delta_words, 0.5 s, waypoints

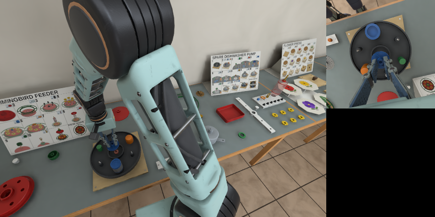R -239 571 348, 0 100 0, -94 0 -33, 19. Base. Camera 728, 0 71 70, 100 0 0

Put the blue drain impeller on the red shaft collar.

R left 1 down 12 tipaway 0 close 19 B500500500
